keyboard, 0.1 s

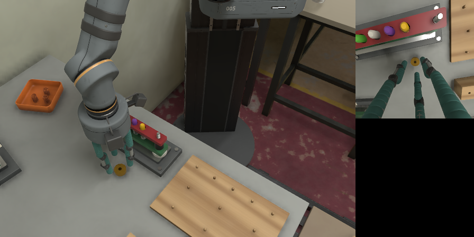R -150 682 430, 1 100 1, 99 0 -10, 45. Base. Camera 737, 0 77 64, 100 0 0

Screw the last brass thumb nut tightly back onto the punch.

> f1 q1
